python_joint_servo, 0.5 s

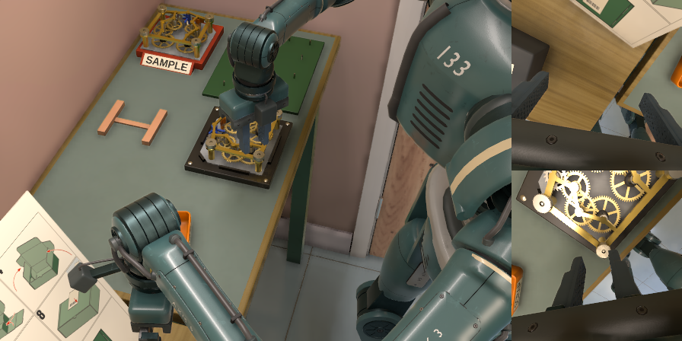R joints 40 47 -59 123 60 -100 118, 345 -187 96, -1 0 -100, -81 -58 1, 29. L joints 57 42 -61 102 67 -100 51, 456 205 137, 0 0 -100, 0 -100 0, 110. Torso joints 502. Base. Camera 331 665 940, 1 -68 -73, -100 -3 1
right.servo_j([0.703, 0.828, -1.021, 2.151, 1.039, -1.745, 2.068])
right.gripper.move(0.029)
left.servo_j([0.987, 0.740, -1.060, 1.780, 1.174, -1.738, 0.896])
left.gripper.move(0.110)
torso.move(0.502)
base.move(0.000, 0.000, 0.000)

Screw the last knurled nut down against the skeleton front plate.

right.servo_j([0.997, 0.627, -1.105, 1.856, 1.160, -1.793, 1.278])
right.gripper.move(0.066)
